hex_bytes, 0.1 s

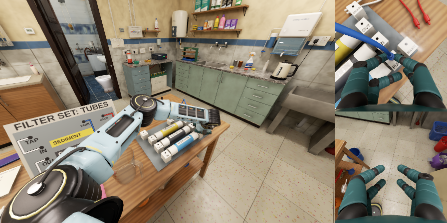R 594 259 71, 41 74 53, 79 0 -61, 26, tips 18 -21 131, 19 21 131, -19 21 131, -19 -20 131. L 198 492 511, 1 84 54, 99 7 -13, 8, tips 18 11 130, 19 -13 130, -19 16 115, -19 37 132. Base. Head 37 34. Camera 570, 0 57 82, 100 0 0

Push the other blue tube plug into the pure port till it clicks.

800800800800800800C548008008008008008008008008008008008007F280281D800800800FFF800800800800800800800800800800800800800800800800800
